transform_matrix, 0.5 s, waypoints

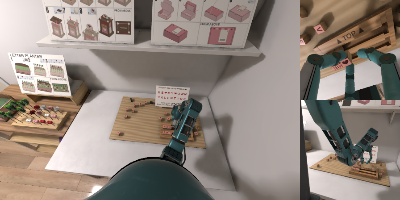R 492 -136 103, -12 1 -99, -84 -53 10, 25, tips 0 -18 152, 22 13 152, -17 10 153. Base. Camera 107 6 785, 64 6 -76, 9 -100 0
matrix: 0.526 -0.842 -0.116 0.492 -0.848 -0.530 0.005 -0.136 -0.066 0.095 -0.993 0.103; gripper: 0.025; thumb: 0.000 -0.018 0.152; index: 0.022 0.013 0.152; middle: -0.017 0.010 0.153
base: 0.000 0.000 0.000

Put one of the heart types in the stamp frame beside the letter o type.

matrix: 0.495 -0.861 -0.118 0.489 -0.867 -0.499 0.002 -0.138 -0.060 0.101 -0.993 0.071; gripper: 0.011; thumb: 0.000 -0.012 0.150; middle: -0.010 0.006 0.150
